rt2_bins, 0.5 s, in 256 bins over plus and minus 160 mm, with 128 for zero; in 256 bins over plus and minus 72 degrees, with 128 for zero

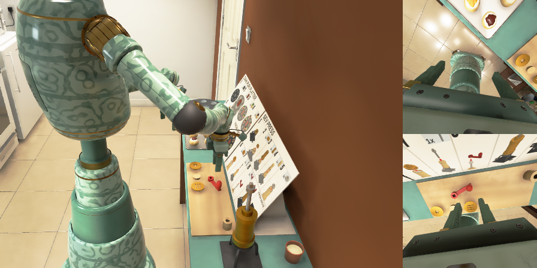R 370 -329 128, -1 0 -100, -38 -93 1, 39. L 346 35 142, 0 0 -100, 0 -100 0, 110. Base. Camera -252 -1186 881, 46 73 -51, 86 -51 4

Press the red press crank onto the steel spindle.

0 142 170 90 128 127 157 164 128 128 128 128 128 128 0 128 128 128
